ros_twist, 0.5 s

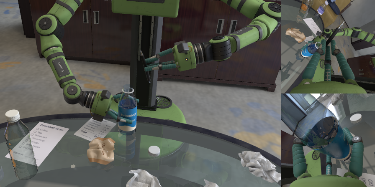R 443 5 72, 1 97 -26, 100 -1 0, 85. L 461 48 281, 15 -95 -28, -22 -31 93, 16. Camera 1234 90 666, -84 -7 -54, -11 99 5

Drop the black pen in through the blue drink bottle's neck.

right_twist: {linear: {x: 0.000, y: 0.000, z: 0.000}, angular: {x: 0.00, y: 0.00, z: 0.00}}
right_gripper: {position: 0.079}
left_twist: {linear: {x: -0.017, y: -0.081, z: 0.003}, angular: {x: -0.32, y: -0.43, z: -0.03}}
left_gripper: {position: 0.000}
